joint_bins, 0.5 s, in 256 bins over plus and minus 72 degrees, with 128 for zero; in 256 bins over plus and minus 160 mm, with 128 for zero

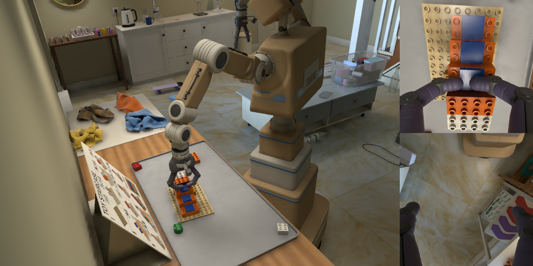R joints 151 21 -116 98 -83 53 67, 349 -214 352, 0 0 -100, 0 100 0, 126, tips 0 -74 146, 0 74 147. L joints 1 123 -76 93 -11 30 -30, 85 695 71, 0 0 -100, 53 85 0, 7, tips 0 12 128, 0 -11 129. Torso joints 434. Base. Camera -530 1361 814, 54 -68 -50, -81 -58 -8

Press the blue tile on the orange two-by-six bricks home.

128 128 128 128 128 128 128 255 128 128 128 128 128 128 129 132 128 130 128 130 128 19 128 129 129 128 128 129 128 128 128 128
